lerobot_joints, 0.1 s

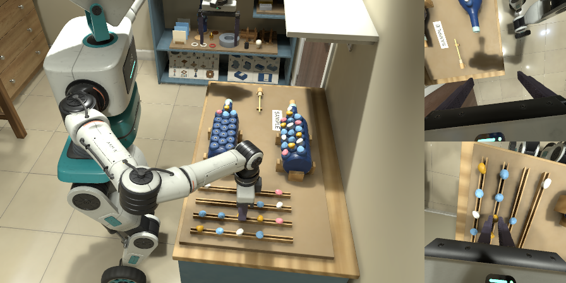R joints 89 57 -100 93 -91 79 -140, 486 -331 59, 0 0 -100, 7 100 0, 17. L joints 129 66 -116 99 106 -98 114, 431 383 253, 0 0 -100, -99 12 0, 128. Torso joints 340. Base. Camera 385 -976 988, 1 72 -69, 100 -1 0
{"right_j1.pos": 88.6, "right_j2.pos": 56.6, "right_j3.pos": -100.1, "right_j4.pos": 92.5, "right_j5.pos": -91.1, "right_j6.pos": 78.7, "right_j7.pos": -140.0, "right_grip.pos": 13, "left_j1.pos": 129.1, "left_j2.pos": 66.1, "left_j3.pos": -116.2, "left_j4.pos": 99.2, "left_j5.pos": 106.3, "left_j6.pos": -97.6, "left_j7.pos": 113.7, "left_grip.pos": 100, "t1.pos": 340.1, "forward.pos": 0.0, "left.pos": 0.0, "turn_left.pos": 0.0}

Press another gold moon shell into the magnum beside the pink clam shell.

{"right_j1.pos": 90.9, "right_j2.pos": 57.0, "right_j3.pos": -98.8, "right_j4.pos": 93.8, "right_j5.pos": -89.9, "right_j6.pos": 81.9, "right_j7.pos": -134.4, "right_grip.pos": 0, "left_j1.pos": 129.1, "left_j2.pos": 66.1, "left_j3.pos": -116.2, "left_j4.pos": 99.3, "left_j5.pos": 106.3, "left_j6.pos": -97.6, "left_j7.pos": 113.7, "left_grip.pos": 100, "t1.pos": 340.1, "forward.pos": 0.2, "left.pos": 0.0, "turn_left.pos": 0.0}
